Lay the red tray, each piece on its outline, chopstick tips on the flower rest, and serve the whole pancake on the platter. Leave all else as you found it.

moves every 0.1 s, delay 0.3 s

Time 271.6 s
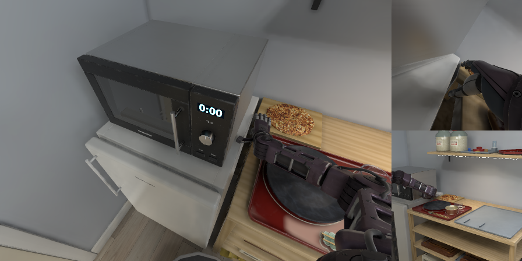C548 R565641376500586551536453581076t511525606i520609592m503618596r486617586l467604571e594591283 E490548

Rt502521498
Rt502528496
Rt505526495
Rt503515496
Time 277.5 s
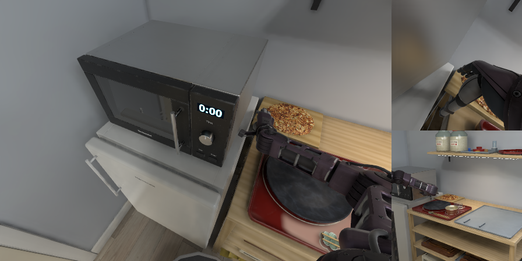C548 R566631377502584554535449578081t513490603i518594602m503600603r488600598l475588585e596587283 E490548

Rl498505496
hold
Rl499505496
Rl499504496
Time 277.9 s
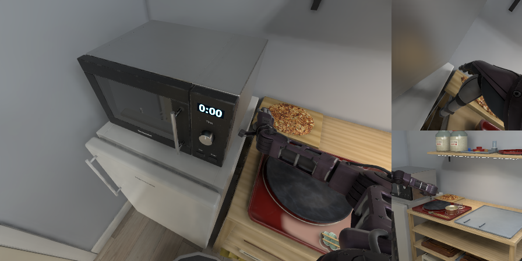C548 R566631377502584554535449578081t513489603i519600599m503606601r488607595l473592583e596587283 E490548

Rl499503497
hold
hold
Rt502514501
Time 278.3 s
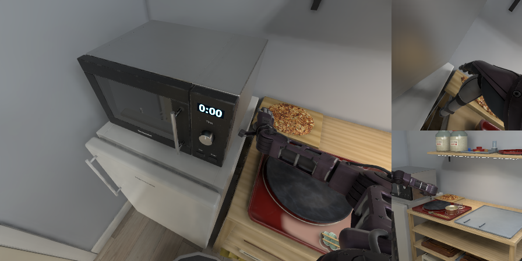C548 R566631377502584554535449578081t513490603i519600599m503606601r488607594l471597579e596587283 E490548

Rt503522503
Rt503535503
hold
Rt501518500
hold
Rt500501500
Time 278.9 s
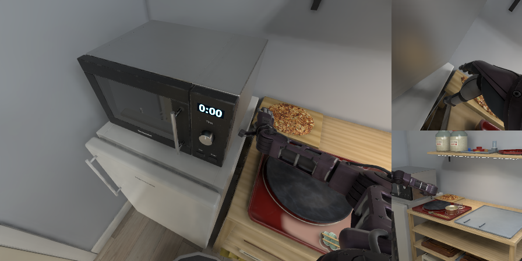C548 R566631377502584554535449578076t516515607i519600599m503606601r488607594l471598578e596587283 E490548

Rt501500500
Rt501501500
hold
Rt500502499
Rt500502499
Rt500502499
Rt495504499
Rt495505498
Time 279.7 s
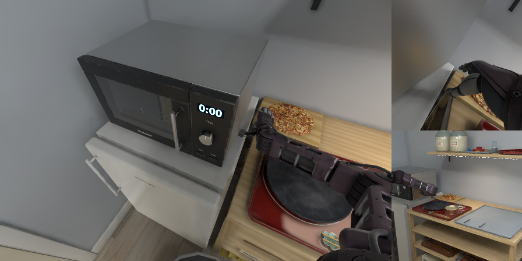C548 R566631377502584554535449578062t517529606i519600599m503606601r488607594l471598578e596587283 E490548

hold
Rt499503499
hold
Rt500501500
hold
Rt500499500
Rt500499500
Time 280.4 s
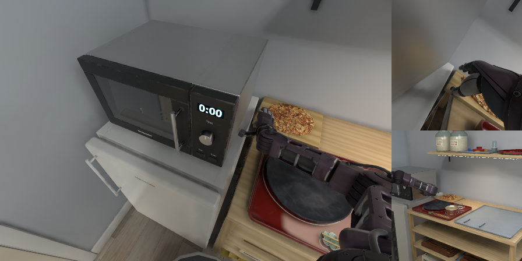C548 R566631377502584554535449578057t513534604i519600599m503606601r488607594l471598578e596587283 E490548

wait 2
R499506500t500501499l500502498
R499513500
R499516500t500501500
R499516501
R500514502
